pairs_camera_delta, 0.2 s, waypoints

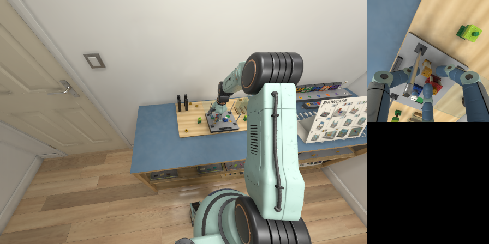R 228 -31 857, 0 59 81, -14 -80 58, 32, tips 0 -24 146, 21 12 146, -21 12 146. Base. Head -7 53. Camera 764, 0 -60 -80

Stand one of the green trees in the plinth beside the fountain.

position x=-1 y=-28 z=-38 rotation rx=+0.0 ry=+0.2 rz=+0.2 grip=+7 thumb thumb_x=+0 thumb_y=-3 thumb_z=+0 index index_x=+3 index_y=+2 index_z=+0 middle middle_x=-4 middle_y=+2 middle_z=+0 | base forward=+0 left=+0 turn_left=+0.0
